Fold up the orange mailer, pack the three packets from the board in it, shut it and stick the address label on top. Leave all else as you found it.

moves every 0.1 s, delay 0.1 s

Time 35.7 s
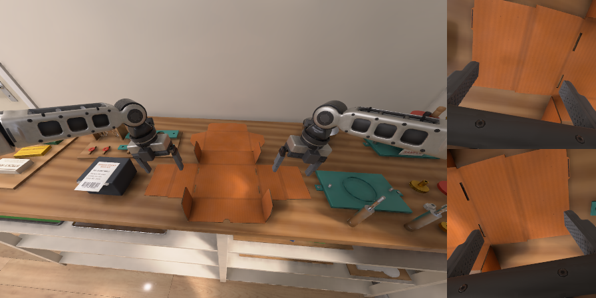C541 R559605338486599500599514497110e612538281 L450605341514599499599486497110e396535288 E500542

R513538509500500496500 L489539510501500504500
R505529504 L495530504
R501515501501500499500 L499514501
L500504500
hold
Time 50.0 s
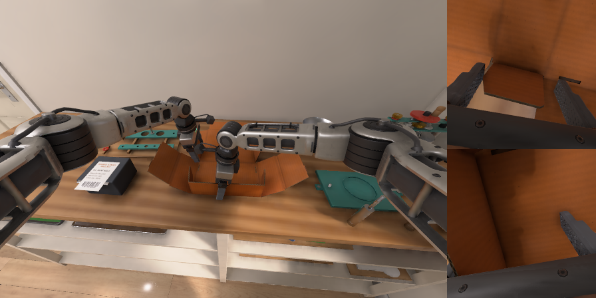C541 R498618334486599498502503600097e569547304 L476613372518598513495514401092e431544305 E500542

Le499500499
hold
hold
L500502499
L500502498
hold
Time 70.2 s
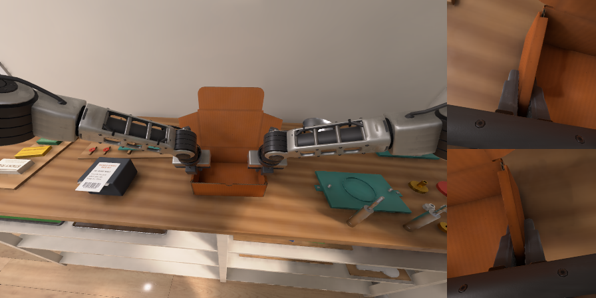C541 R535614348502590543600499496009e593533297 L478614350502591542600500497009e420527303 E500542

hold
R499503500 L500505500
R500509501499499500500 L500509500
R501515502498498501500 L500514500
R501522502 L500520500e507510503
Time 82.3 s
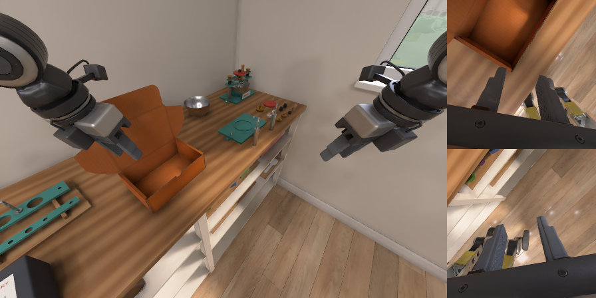C541 R562562313487596525596507526041e626518255 L449562315515596525595493469040e380510262 E500542

B500500565
B500500559
B500500552
B500500545
B500500538
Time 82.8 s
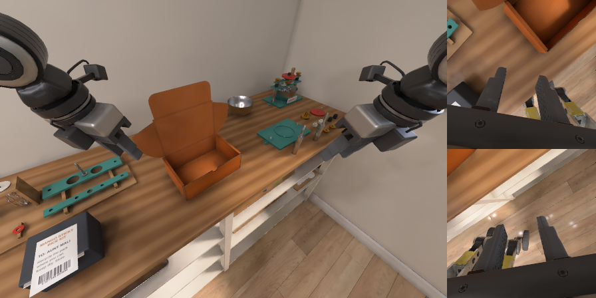C541 R562562313487596525596506526041e626518255 L449562315515596525595493469040e380510262 E500542

L501500500 B500500530
R501500499 B500500521
B500500512
L501500501
hold
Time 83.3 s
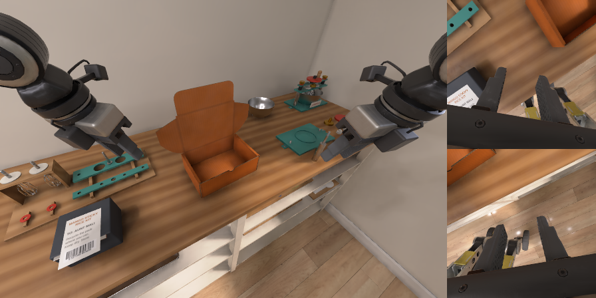C541 R562562313487596525596506526041e626519255 L449562315515596525595494469040e380510262 E500542

hold
hold
L474503492499490501509
L448507485499479502517
L438509481499475502500
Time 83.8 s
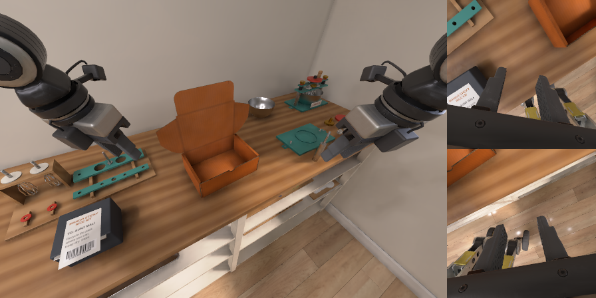C541 R562562313486596525596507526041e626519255 L445562314512596525597494475040e378512259 E500542

L439509480498475502525
L440508480498475502500
L440508479498475502533
L440508476498475501500
L440508475498476501508e505539462
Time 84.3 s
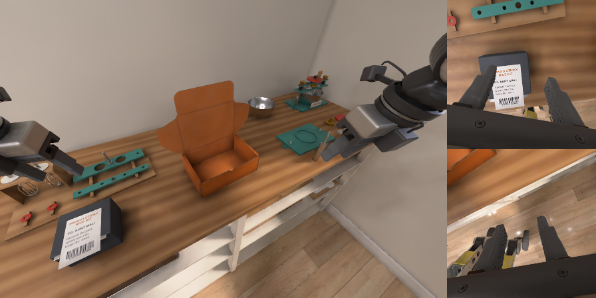C541 R562562313486596525596507527041e626519255 L413567303498597525598497521073e371532235 E500542

L441508473498476501500e508535464
L443509471498476500507e510520464
L443509468497476500500e509503460
L444508467497477500507e509493462
L445508467498478500500e510486464
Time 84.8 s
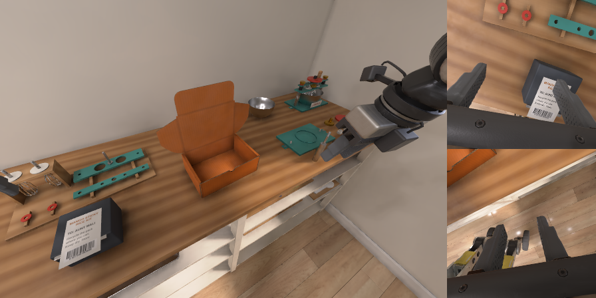C541 R562562313486596525596507526041e626519255 L381572288489598518579498562088e375546213 E500542

L445507466498478499508e510485469
L446507464498478499500
L447508464498478499507
L448508464498478498500
L452507466498479498500
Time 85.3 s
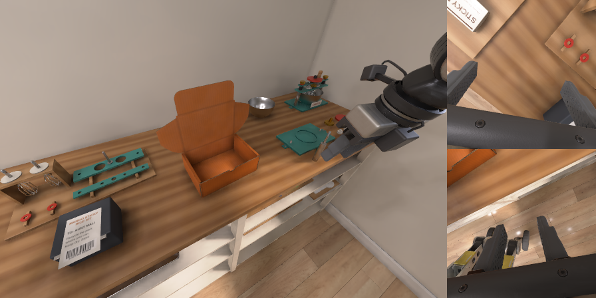C541 R562562313486596525596507526041e626518255 L352576269486599508547499588110e380541198 E500542

L470505479499487500500e501502499
L490502493
L499500500
hold
L498502500500498500494
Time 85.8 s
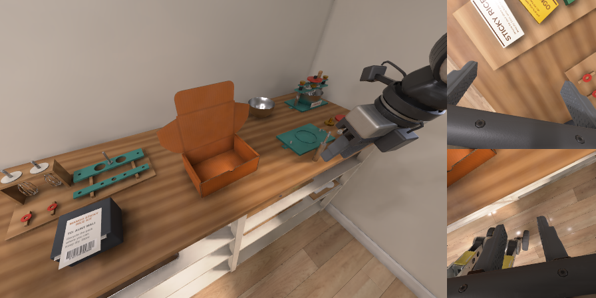C541 R562562313487596525596507526041e626519255 L338578260487599504529500596110e380541197 E500542

L485514495500485499500
L472527490500471498492
L467534487500465497500
L468536487500465498488
L471541487500465498500e494507516
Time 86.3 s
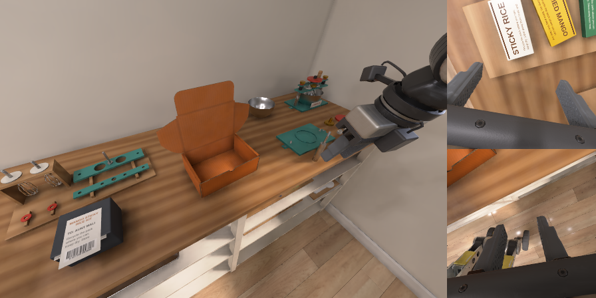C541 R562562313487596525596507526041e626519255 L328588256489599500493500600097e379541200 E500542

L476542488500468498500
L486527493500480499500
hold
L500500500
hold
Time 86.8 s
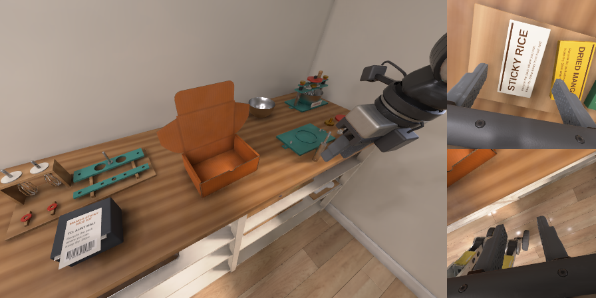C541 R562562313487596525596507526041e626519255 L318604251493600495451501587085e376543207 E500542

L500503499500500501492
L499513498501500501500
L498523497
L498526498
L498523500
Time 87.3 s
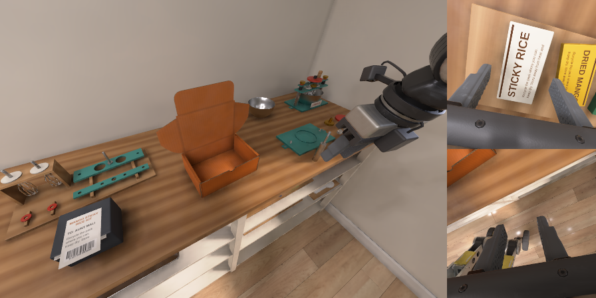C541 R562562313486596525596507526041e626519255 L318609251492600496451500587077e376544206 E500542

L499518499
L499512499
hold
L500501501
hold
